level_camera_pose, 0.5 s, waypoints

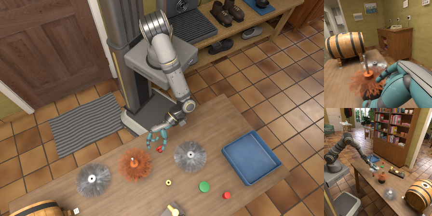R -22 813 269, -8 60 -80, -99 0 10, 28, tips 13 11 104, 13 67 105, 6 36 62. Base. Camera 956, 0 87 49, 100 0 0
R494703317492560420401500510028t500500500i500500500m500500500 B500500500

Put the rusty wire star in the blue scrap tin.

R475705314484560422402500519028t500499500
